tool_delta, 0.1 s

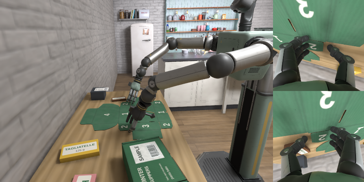R -66 514 1236, -40 88 -26, 16 -22 -96, 64, tips 0 -41 144, 23 41 147, 0 41 146, -23 41 146. L -47 515 856, -42 88 23, -6 23 -97, 51, tips 0 34 144, 23 -35 147, 0 -35 147, -23 -35 147. Base. Camera 541, -1 34 94, 100 3 0

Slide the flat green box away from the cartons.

R512502496498501501504t500496501i500500500m500500500r500500500 L518497494501501499504t500504501i500500500m500500500r500500501 B500500500
